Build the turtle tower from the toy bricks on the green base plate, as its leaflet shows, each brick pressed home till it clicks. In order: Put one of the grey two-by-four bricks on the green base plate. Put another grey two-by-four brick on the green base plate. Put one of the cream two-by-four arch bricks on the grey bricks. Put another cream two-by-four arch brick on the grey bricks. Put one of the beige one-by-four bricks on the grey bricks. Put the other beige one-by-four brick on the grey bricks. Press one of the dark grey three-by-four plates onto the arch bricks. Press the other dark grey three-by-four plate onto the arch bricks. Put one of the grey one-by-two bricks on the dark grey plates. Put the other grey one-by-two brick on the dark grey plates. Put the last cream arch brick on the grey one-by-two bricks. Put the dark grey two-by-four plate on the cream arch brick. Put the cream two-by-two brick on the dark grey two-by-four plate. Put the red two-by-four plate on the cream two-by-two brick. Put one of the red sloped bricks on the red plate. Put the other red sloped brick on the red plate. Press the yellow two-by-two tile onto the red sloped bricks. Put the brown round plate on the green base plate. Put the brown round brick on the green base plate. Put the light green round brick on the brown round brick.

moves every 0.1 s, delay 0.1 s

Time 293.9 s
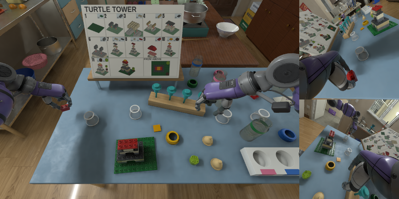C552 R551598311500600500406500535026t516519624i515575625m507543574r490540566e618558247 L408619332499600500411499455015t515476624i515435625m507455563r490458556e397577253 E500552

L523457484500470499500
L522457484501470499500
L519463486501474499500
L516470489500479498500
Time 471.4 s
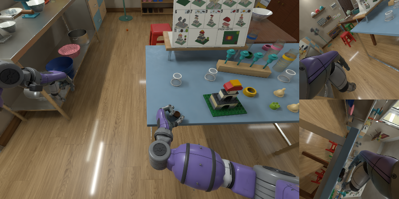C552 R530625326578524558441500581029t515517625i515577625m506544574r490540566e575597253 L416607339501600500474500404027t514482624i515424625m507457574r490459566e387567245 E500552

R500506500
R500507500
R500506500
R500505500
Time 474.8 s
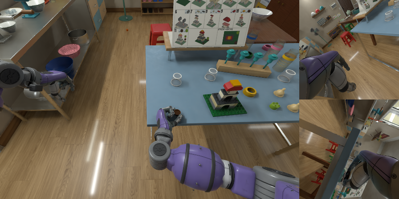C552 R530625326578524558441500580015t515525625i516568626m507544566r490541559e575597253 L416607339501600500474500404027t514482624i515424625m507457574r490459566e387567245 E500552

R500495500
hold
hold
hold
R499497503494504509500
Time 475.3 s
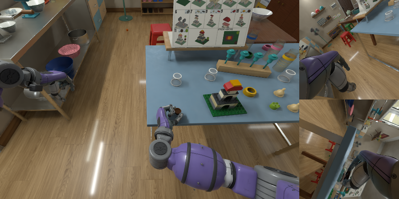C552 R530623326578524558441500581015t515525625i516568626m507544566r490541559e575596253 L416607339501600500474500404027t514482624i515424625m507457574r490459566e387567245 E500552

R499494505488509519500e496499506
R499492507486511523500t500508498r500501499
R500492507486511524500t500507498m500501499
R501494507487511524500
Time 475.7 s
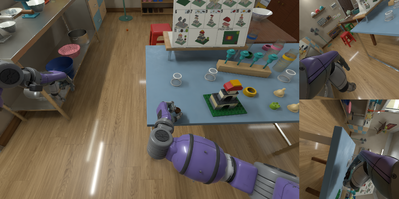C552 R530622328574552542451499587015t515526625i516568626m507544566r490542559e573596255 L416607339501600500474500404027t514482624i515424625m507457574r490459566e387567245 E500552

R501494507488511524500
R502495508489511525500t501506499
R502495508491510525500
R502496508492511526500e501500500
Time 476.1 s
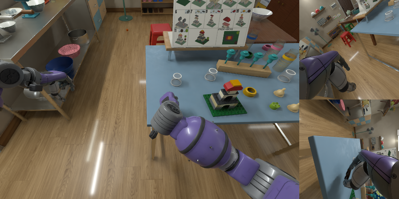C552 R530621330555581520466500594015t515526624i516568626m507545566r490542558e572597256 L416607339501600500474500404027t514482624i515424625m507457574r490459566e387567245 E500552

R503498507493511526500e502500499
R504499507494511526500
R504499506494511526500
R503500506495511527500
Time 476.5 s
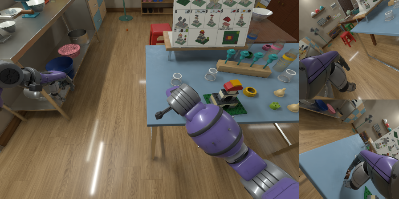C552 R530620333518598503484500599016t515526624i516567626m507545566r490542558e572597254 L416607339501600500474500404027t514482624i515424625m507457574r490459566e387567245 E500552

R503501506497511527500
R504502506498511527500
R504503505499511527500
R504504504500511526500
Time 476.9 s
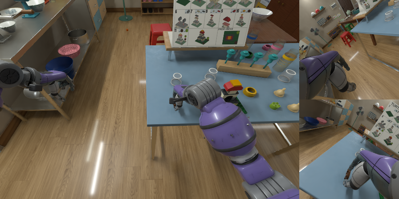C552 R529621335483599500498500600016t515526624i516567626m507545566r490542558e573600248 L416607339501600500474500404027t514482624i515424625m507457574r490459566e387567245 E500552

R503505504501511526500
R503506503503511527500
R503507502504511527500t500507499
R503508501505511527500t501509499i501491498
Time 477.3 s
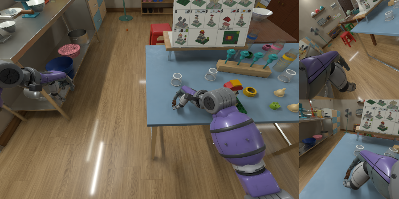C552 R529623337443582509516500599016t515526624i516567626m507545566r490542558e571603238 L416607339501600500474500404027t514482624i515424625m507457574r490459566e387567245 E500552

R502508500505510526500t500507499i500493498m500500499r500500499
R502509499506510524500t501508498i501491498
R502510499506509521500t500506498i500493498
R501509499504506512500
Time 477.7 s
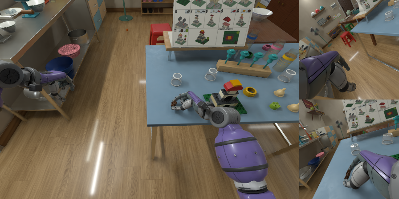C552 R529625337423559523528500596015t515526625i515567626m507545565r490542558e567605228 L416607339501600500474500404027t514482624i515424625m507457574r490459566e387567245 E500552

R501507500m500500501
R500504500t501507499i501494499r500500501
R500502500500500500500
hold
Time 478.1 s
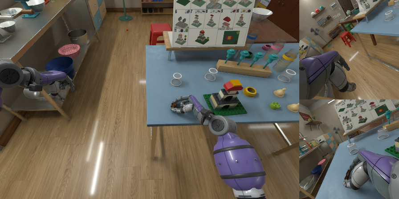C552 R530627337420553527532500595016t514525624i515567625m507545565r490542558e567606227 L416607339501600500474500404027t514482624i515424625m507457574r490459566e387567245 E500552

hold
R500501500
hold
R499501500
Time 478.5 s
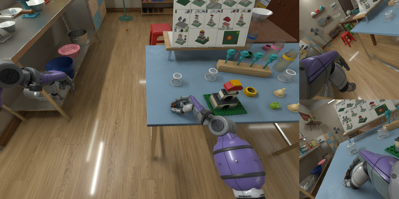C552 R529627337420553527532500595015t515526624i515567626m507545565r490542558e567606227 L416607339501600500474500404027t514482624i515424625m507457574r490459566e387567245 E500552

R500501500t500505499i501495499
Rt500502500i500498500
Rt500499500i500501500
Rt500499500i500501500
Rt500498500i500502500
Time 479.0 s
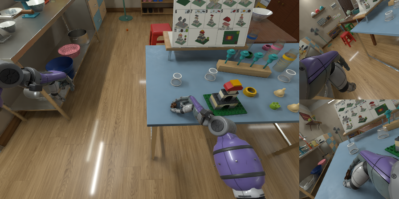C552 R530628337420553527532500595018t514524625i515569626m507545566r490542558e567606227 L416607339501600500474500404027t514482624i515424625m507457574r490459566e387567245 E500552

Rt500498500i500502500
Rt500495500i500506500m500500501r500500501
Rt500492500i500509500m500499505r500498504
Ri500507500m500500506r500498505
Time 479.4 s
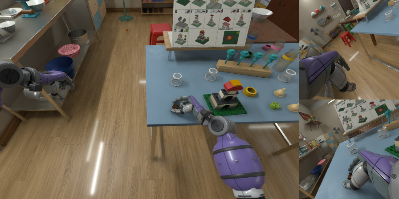C552 R530628337420553527532500595025t514520625i515575626m507544567r490542560e567606227 L416607339501600500474500404027t514482624i515424625m507457574r490459566e387567245 E500552

Rm500500506r500498506
Rm500500504r500499506
Rt501499500r500500505
R499499500r500501505
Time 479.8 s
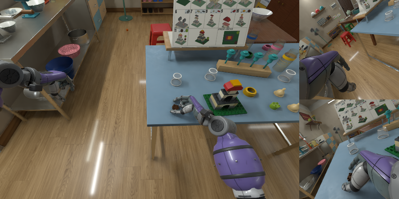C552 R530627337420553527532500595031t515516625i515578626m507544573r490539567e567606227 L416607339501600500474500404027t514482624i515424625m507457574r490459566e387567245 E500552

R500495500m500500501r500501503
R500490500499499498500
R499489500496499490500r500500498
R497490501493499480500r500500497
